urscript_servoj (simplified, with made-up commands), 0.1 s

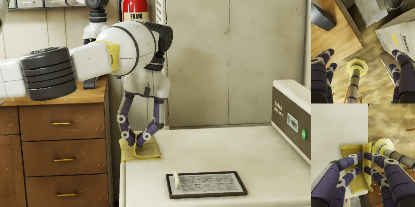R joints 101 37 -93 92 -70 100 60, 667 -262 938, -22 1 -98, -98 5 22, 1, tips 29 -13 236, 29 14 236, -29 13 236, -29 -14 236. L joints -13 130 13 114 -55 72 -5, 547 555 1007, 0 0 -100, 83 -55 0, 202, tips 29 117 235, 29 -117 234, -29 -117 234, -29 117 234. Torso joints 535. Camera 591 -1891 1471, 8 96 -25, 100 -9 -3
right: servoj([1.7684, 0.6442, -1.6231, 1.6108, -1.2249, 1.7415, 1.0419])
right: rq_move(254)
right: set_thumb([0.029, -0.013, 0.236])
right: set_index([0.029, 0.014, 0.236])
right: set_middle([-0.029, 0.013, 0.236])
right: set_ring([-0.029, -0.014, 0.236])
left: servoj([-0.2296, 2.2640, 0.2312, 1.9969, -0.9650, 1.2635, -0.0936])
left: rq_move(0)
left: set_thumb([0.029, 0.117, 0.235])
left: set_index([0.029, -0.117, 0.234])
left: set_middle([-0.029, -0.117, 0.234])
left: set_ring([-0.029, 0.117, 0.234])
set_torso([0.535])

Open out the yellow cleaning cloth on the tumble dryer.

right: servoj([1.7647, 0.5433, -1.6654, 1.3672, -1.1415, 1.8280, 0.9127])
right: rq_move(255)
right: set_thumb([0.029, -0.003, 0.232])
right: set_index([0.029, 0.000, 0.230])
right: set_middle([-0.029, -0.002, 0.231])
right: set_ring([-0.029, 0.000, 0.230])
left: servoj([-0.2311, 2.2611, 0.2307, 1.9963, -0.9654, 1.2611, -0.0952])
set_torso([0.536])
